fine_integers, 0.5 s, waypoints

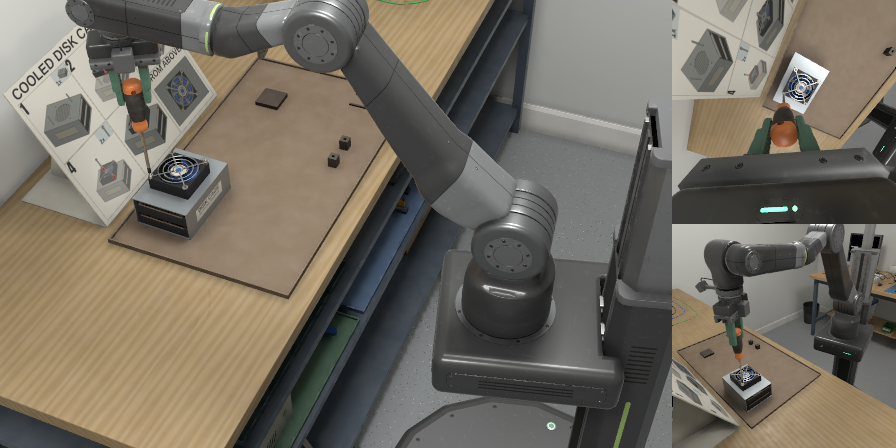R 700 -157 276, 0 0 -100, -97 -26 0, 33. Base. Camera 131 1134 1317, 13 -70 -70, -99 -15 -3
70034,-15656,27587,-24910,19093,-31,3263,0,0,0

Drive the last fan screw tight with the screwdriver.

69996,-15803,27636,-31328,1861,27,11,-6,-9,0
